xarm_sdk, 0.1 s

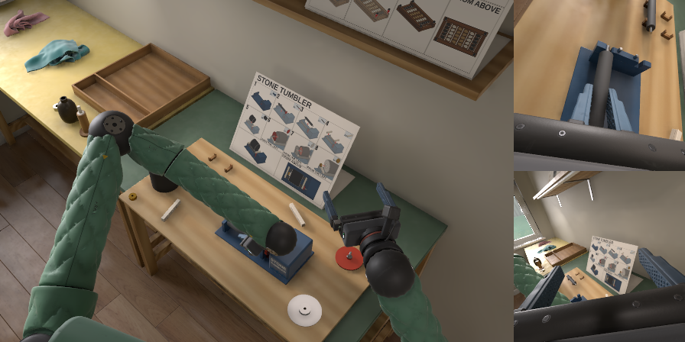R 660 -144 447, 75 66 -7, 66 -75 2, 110. L 676 151 59, 25 68 -69, 97 -15 21, 21. Base. Camera -13 -311 1248, 57 35 -74, 52 -86 0
right.set_servo_cartesian([659.6, -143.9, 446.6, 167.6, -85.8, 53.9])
right.set_gripper_position(850)
left.set_servo_cartesian([676.2, 151.0, 58.7, 163.4, -43.9, 93.1])
left.set_gripper_position(161)
base.move(0.0, 0.0, 0.0)

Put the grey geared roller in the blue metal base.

right.set_servo_cartesian([659.6, -143.7, 446.6, 167.7, -85.8, 53.8])
left.set_servo_cartesian([676.1, 151.1, 58.7, 163.5, -43.9, 93.1])
left.set_gripper_position(277)
